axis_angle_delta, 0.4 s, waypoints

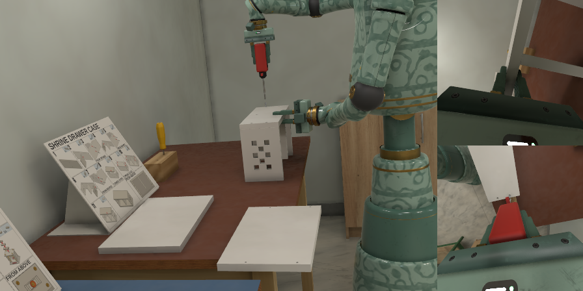R 444 -314 1182, 0 0 -100, 100 -7 0, 42. L 393 -100 991, 95 -31 0, 0 1 -100, 17. Base. Camera 302 1728 1297, 16 -96 -21, -98 -14 -11

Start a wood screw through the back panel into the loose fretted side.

right position: 0.2 -6.9 -5.0; rotation: -0.94 0.29 0.21 0.1; gripper: 3.2
left position: -0.1 0.1 -1.1; rotation: 0.86 0.48 0.16 2.4; gripper: 0.0
base: 0.0 0.0 0.0
